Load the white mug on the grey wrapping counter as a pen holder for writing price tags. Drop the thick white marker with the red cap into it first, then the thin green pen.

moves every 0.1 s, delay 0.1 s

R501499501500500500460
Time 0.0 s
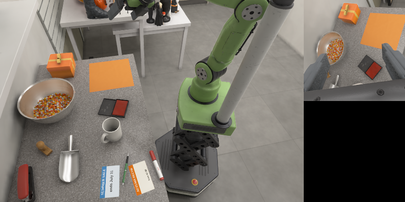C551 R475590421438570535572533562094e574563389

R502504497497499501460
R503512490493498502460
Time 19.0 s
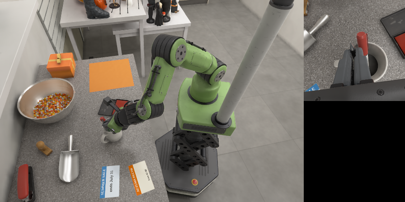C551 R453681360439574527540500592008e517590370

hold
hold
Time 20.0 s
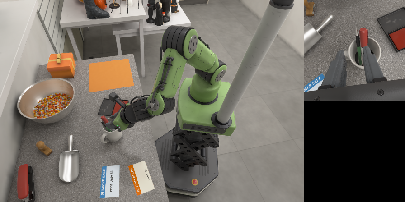C551 R461669356438574526539500592039e524584371

R516471494500501499540
R512478496500500500534
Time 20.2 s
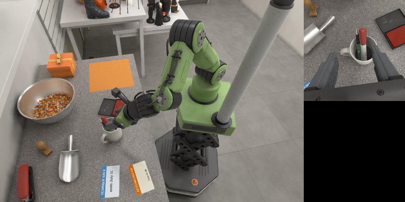C551 R464663355439574527540500592060e529580372

R507488498
hold
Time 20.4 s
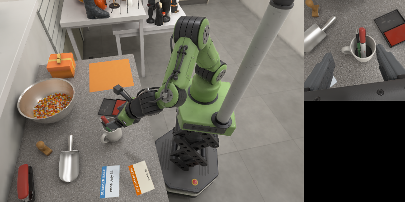C551 R467658354439575527540500592082e532577373

hold
hold
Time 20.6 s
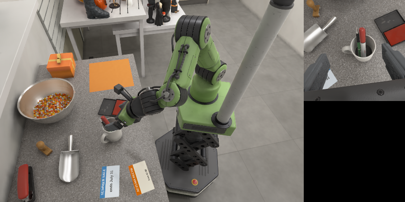C551 R467658354439574527540500592094e532577373

hold
hold
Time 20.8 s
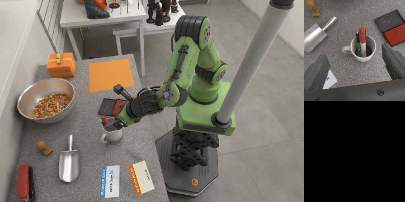C551 R467658354439575527540500592094e532577373

hold
hold
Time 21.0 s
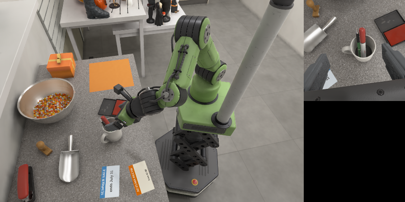C551 R467658354439574527540500592094e532577373

hold
hold
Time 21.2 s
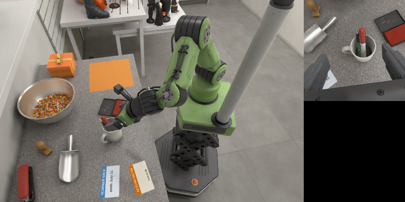C551 R467658354439574527540500592094e532577373

hold
hold
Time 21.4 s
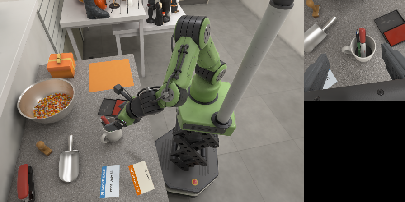C551 R467658354439574527540500592094e532577373

done
